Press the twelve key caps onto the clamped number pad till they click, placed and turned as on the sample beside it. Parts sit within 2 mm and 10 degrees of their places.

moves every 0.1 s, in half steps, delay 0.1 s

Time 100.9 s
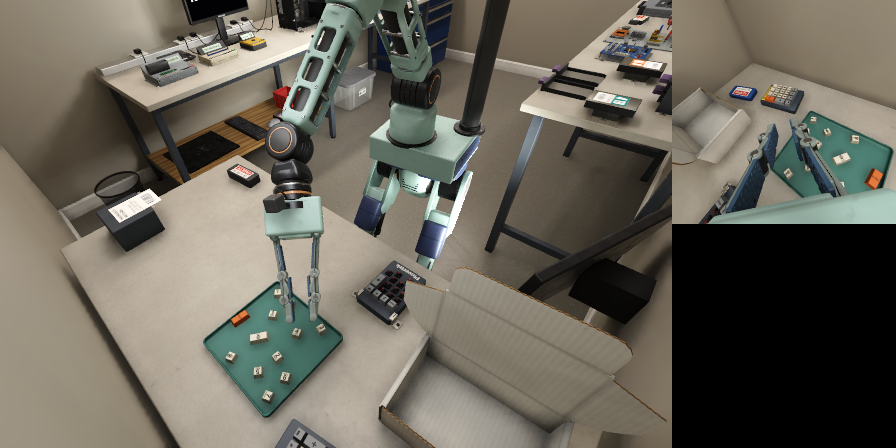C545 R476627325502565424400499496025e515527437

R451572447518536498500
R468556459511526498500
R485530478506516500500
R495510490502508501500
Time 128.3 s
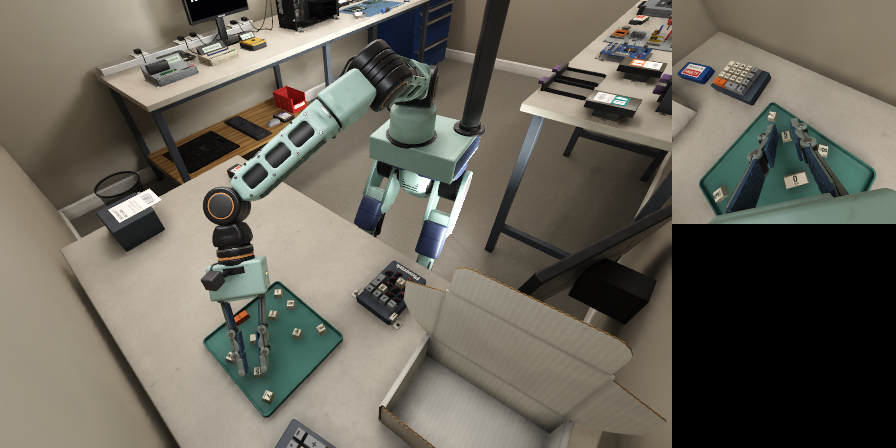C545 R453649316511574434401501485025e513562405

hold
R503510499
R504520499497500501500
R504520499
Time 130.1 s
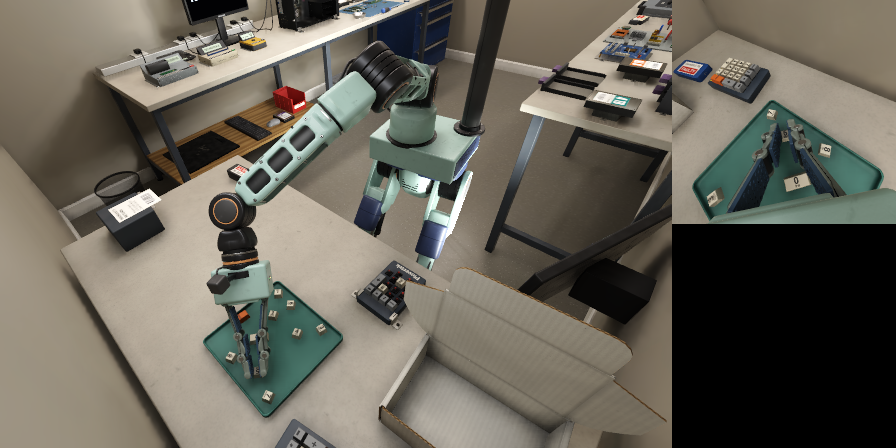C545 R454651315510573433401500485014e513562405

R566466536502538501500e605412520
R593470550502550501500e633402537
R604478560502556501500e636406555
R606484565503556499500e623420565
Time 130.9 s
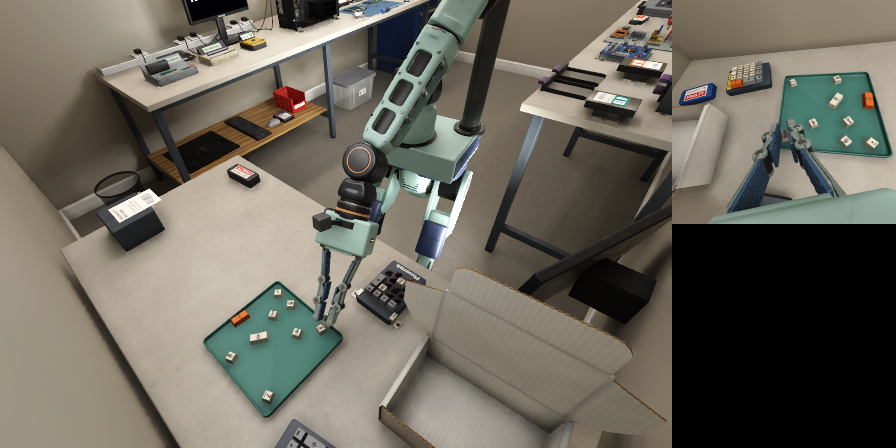C545 R489640336469573439411500546014e558531424

R602502564502530501500
R596508559502522501500
R588510557502518501500
R566514542500512500500
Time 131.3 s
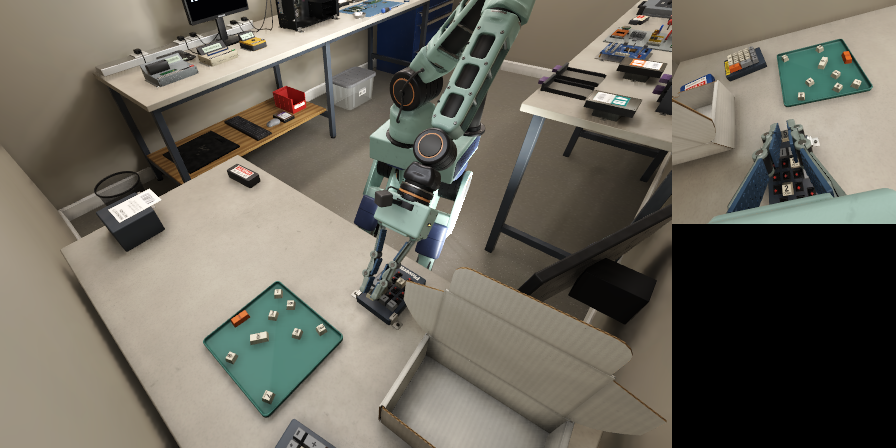C545 R511641350457574448423500564014e579529437

R545516529500506500500
R521510514
hold
hold
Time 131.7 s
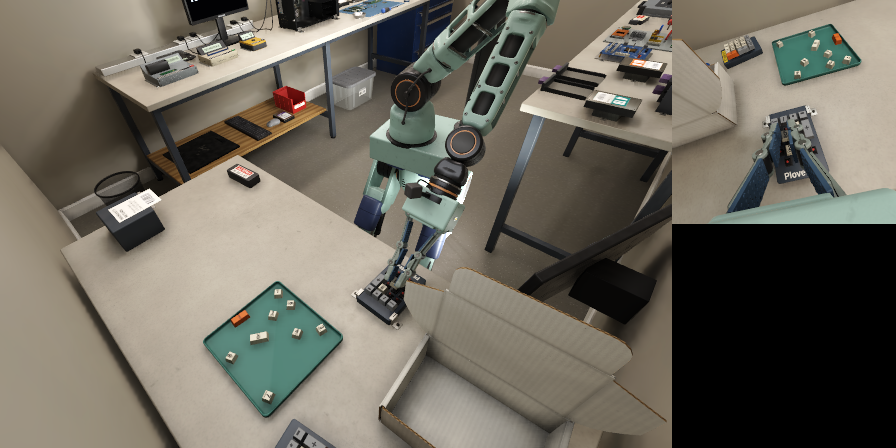C545 R522643357454573450427500568014e590531444

R501500498
hold
hold
R502500501
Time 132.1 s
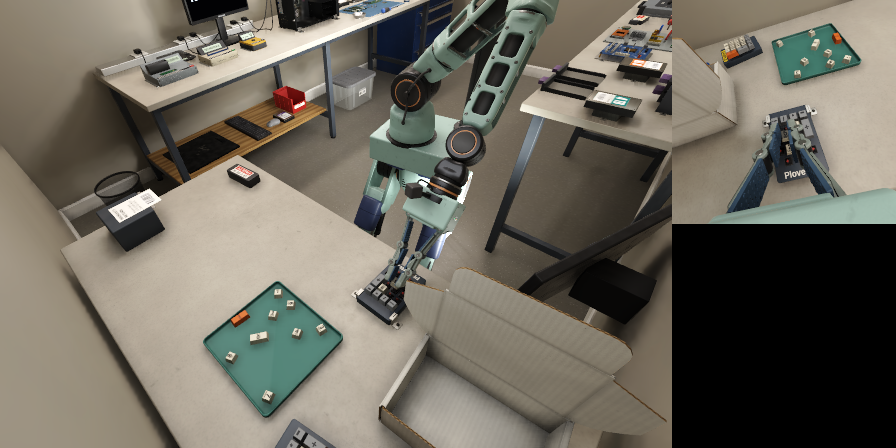C545 R522643357454574451427500568014e589530444

hold
hold
hold
R499512502501500498500
R497522501
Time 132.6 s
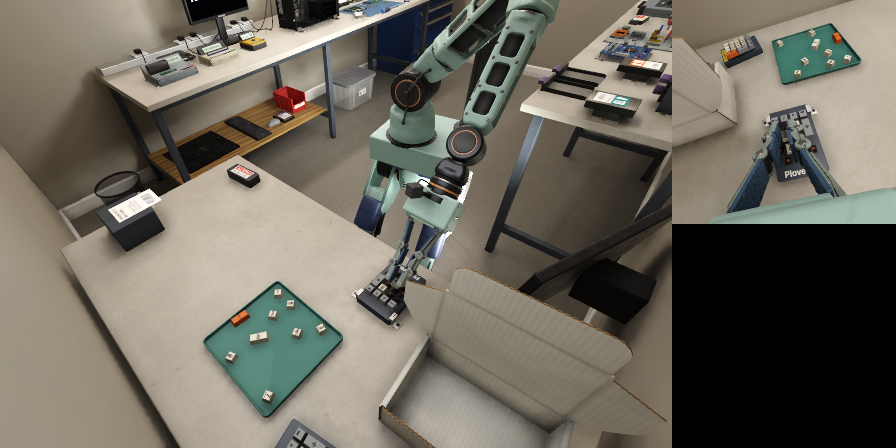C545 R522643357454574451427500568014e589530444

R497522501
R500516500
R500514500
R500514500
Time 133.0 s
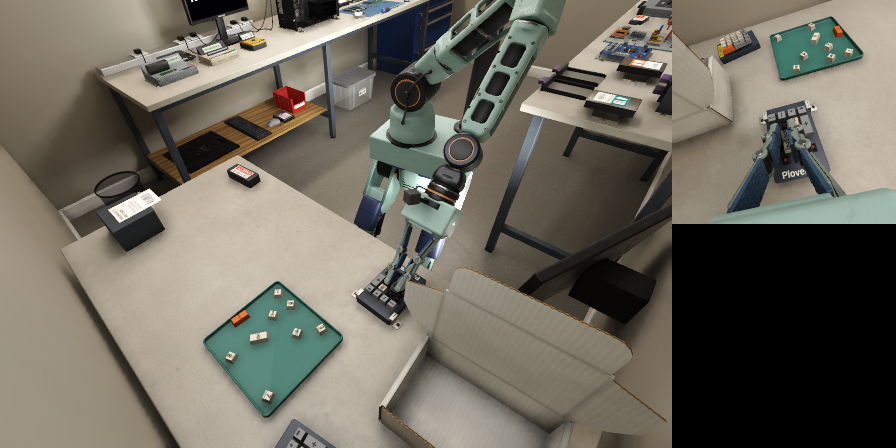C545 R522647357454574451427500568014e592534441

R500516500
R500520500
hold
hold
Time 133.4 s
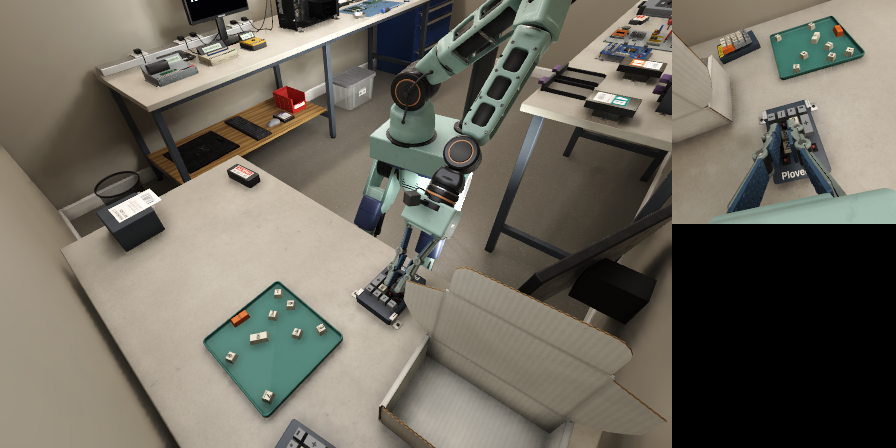C545 R522648357454573450427501568014e594536440

R500510500
R500502500503500499510
R500500500503500499507
R500500500501500498500
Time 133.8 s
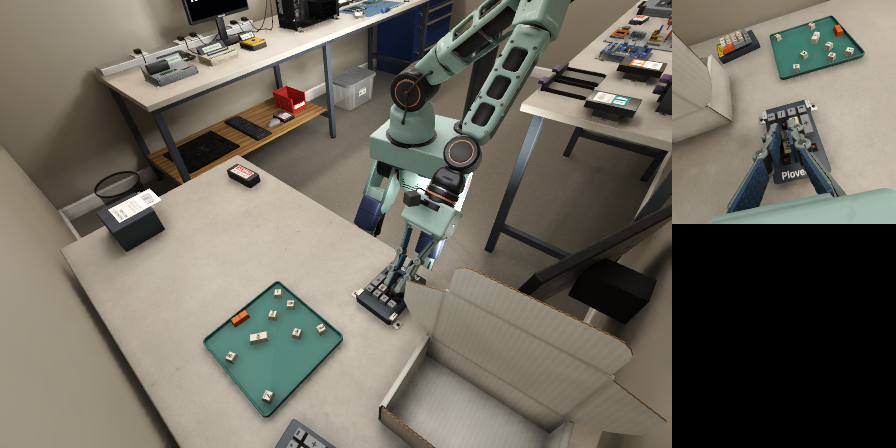C545 R522648357454574450427501568014e593535441

hold
R500498500
R500486500
R494472498500500500504
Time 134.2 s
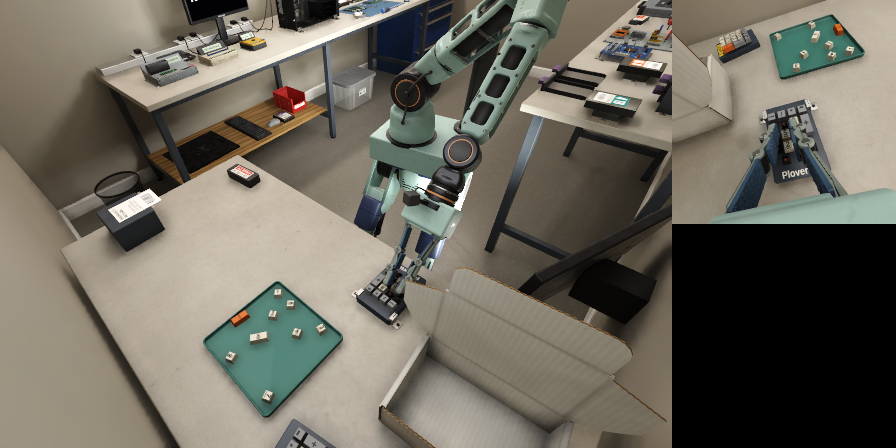C545 R522648357455574451427501568021e592534441

R462470493500502500500
R426476488
R396486482502504501500
R384492480501504498500
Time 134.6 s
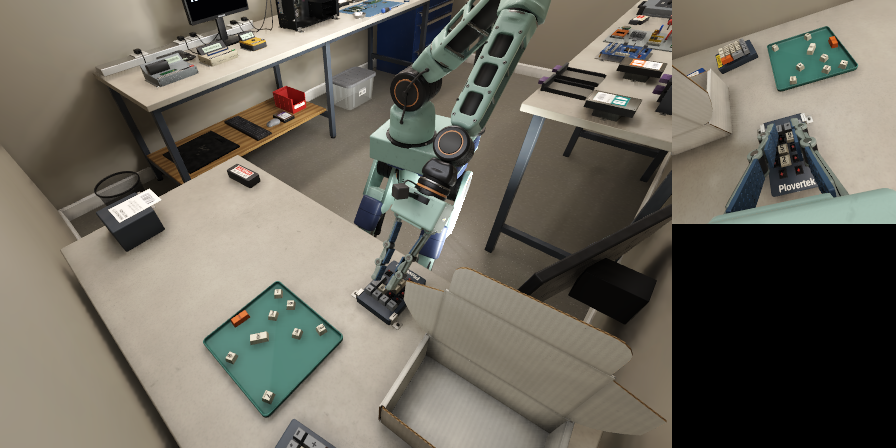C545 R513642356454574451428501569025e583529440

R373498480501504498500
R371502482500504500500
R375506481500506500500
R378508480
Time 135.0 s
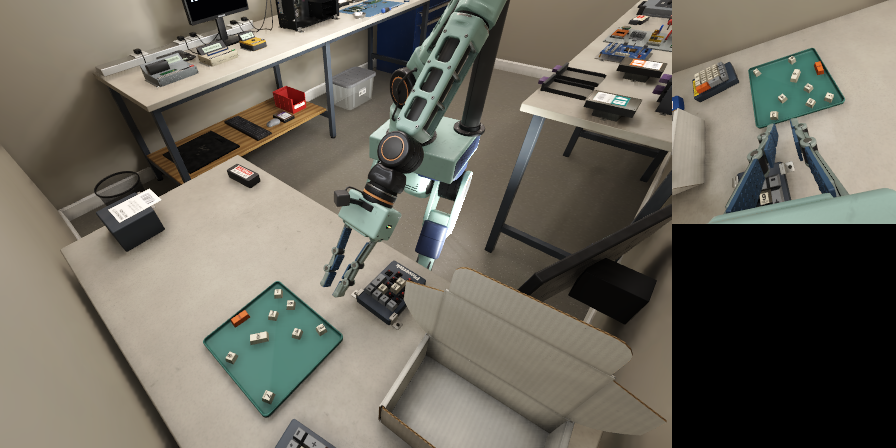C545 R487642352453575453430500571025e563528429

R377510482500504500500
R381514481500504500500
R381518481500506500500
R387522483
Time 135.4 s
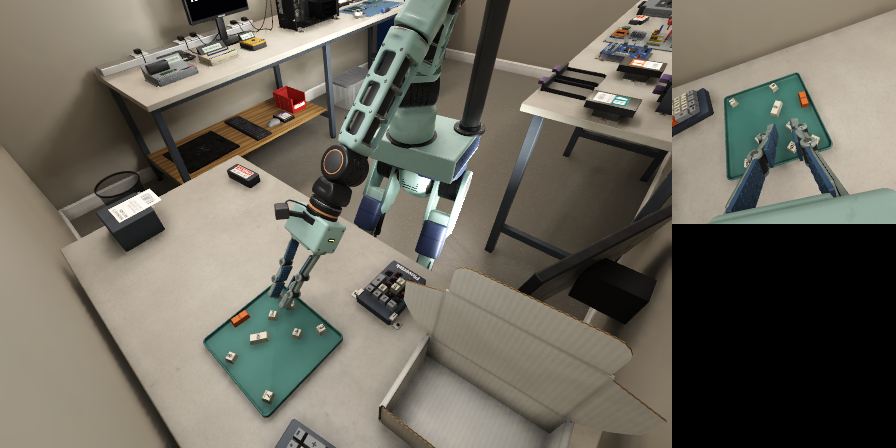C545 R460644347451575456433500574025e538530424

R414522486501502498500
R439522491501502498500
R470512496
hold
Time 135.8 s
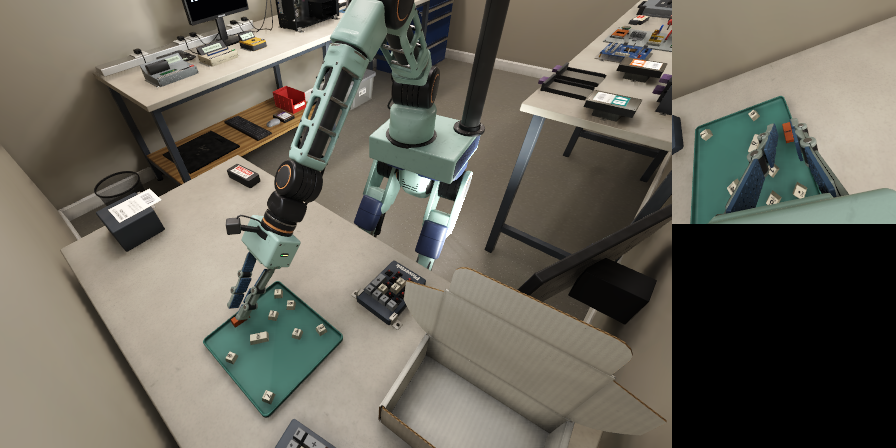C545 R440649344451576458435500576025e515536425

R501500498
hold
hold
hold
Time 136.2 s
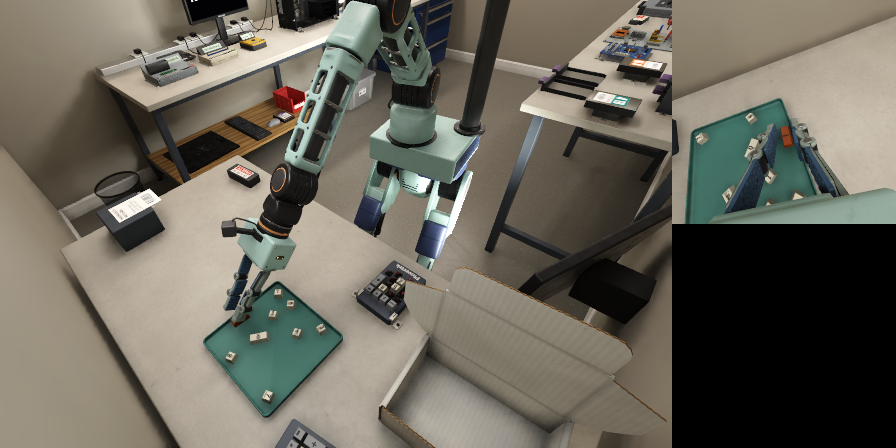C545 R439649344451576458435500576025e514537424

R501510498
R501520498
R501518496
R501508498
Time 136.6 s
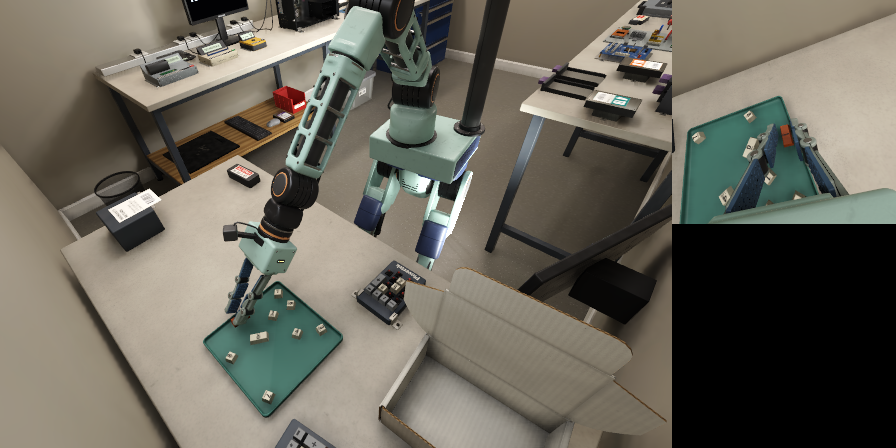C545 R439652344451576458435500576025e515538422

R500502500
hold
hold
R500500500500500500483
hold
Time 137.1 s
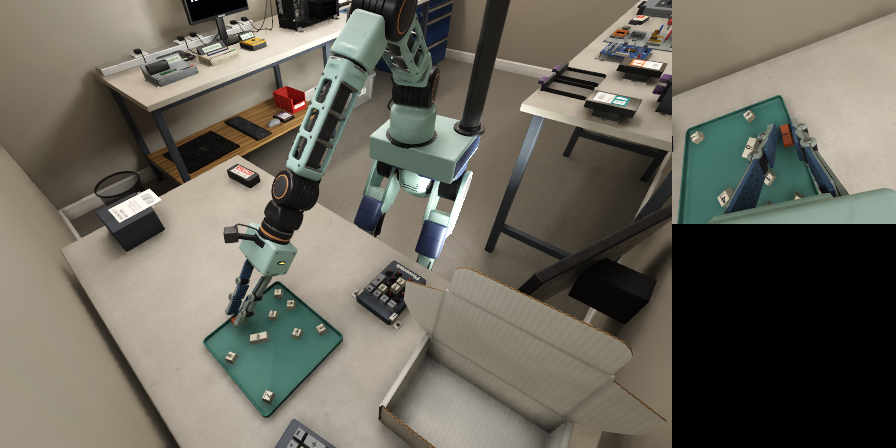C545 R439653343451576457435500576025e516539421

hold
hold
hold
hold
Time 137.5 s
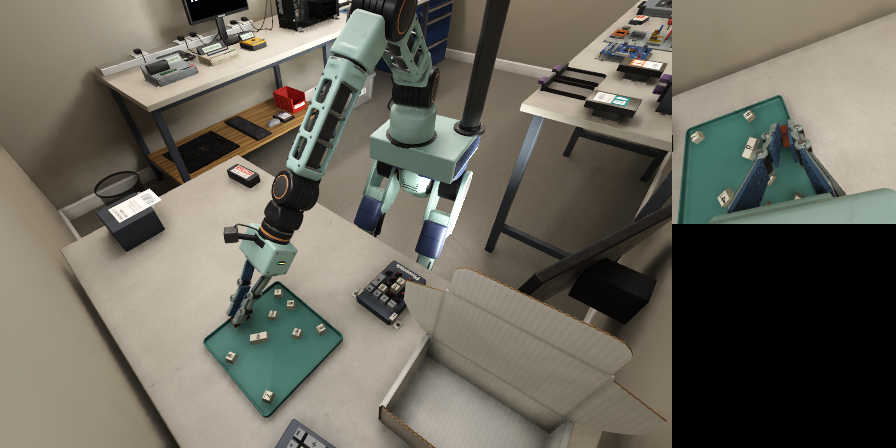C545 R440653343451576457435500576013e516539421

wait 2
R502482501
R509466503
R536462513507498492500e469464557
R565466521514498484500e459462573
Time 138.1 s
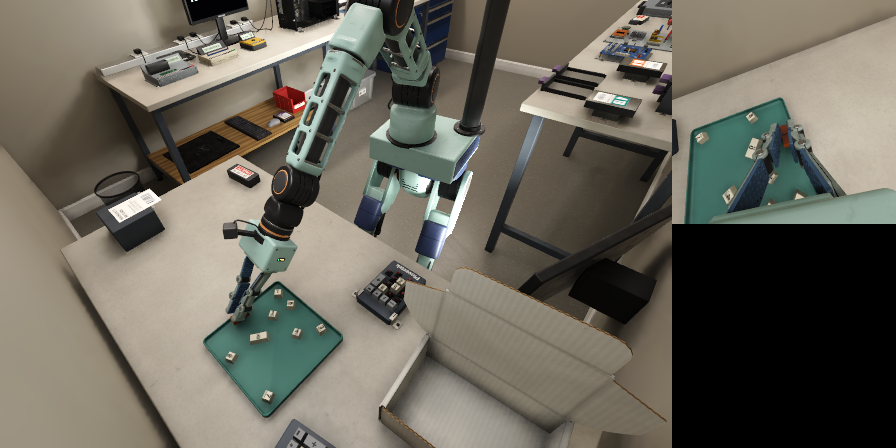C545 R440649344451576457435500576013e515536424

R592470528517496481500e475462570
R612474531517494481500e499464557
R621480535514494484500e521464543
R623486537510496489500
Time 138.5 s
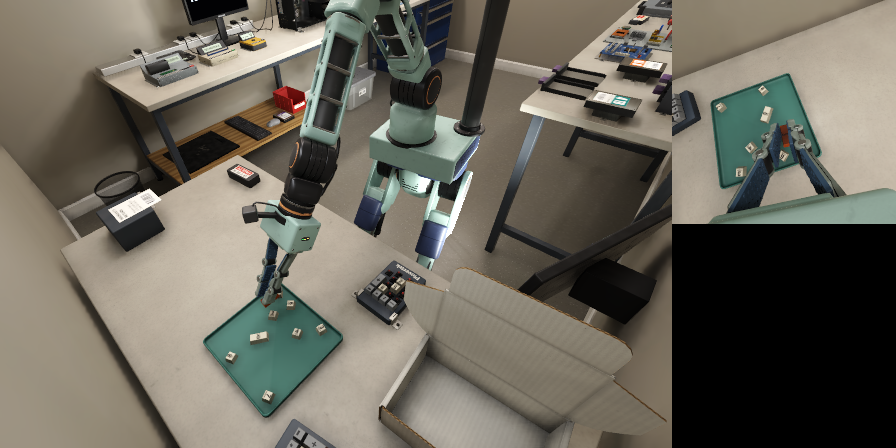C545 R459642349462586465433500574013e511528438

R623492537505496493500
R623496537501496498500
R626500540496494505500
R624502540492494510500
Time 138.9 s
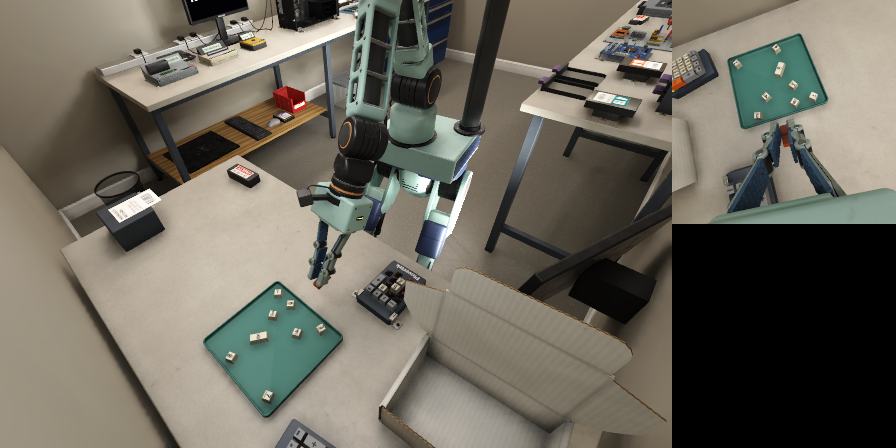C545 R486640358467588467430501572013e523520445

R613506536487496512500
R597512532486498514500
R582516527486498514500
R563516520487498512500
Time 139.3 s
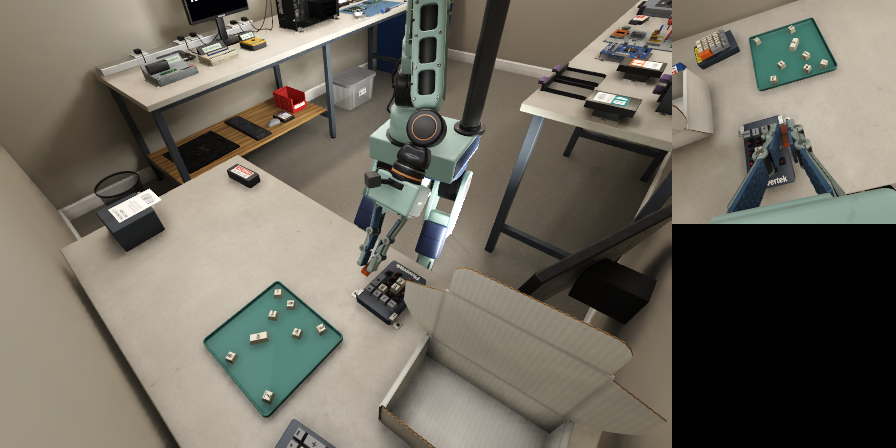C545 R510641366460581458428499569013e540515450

R540514512490498505500
R516508503496500501500
hold
hold
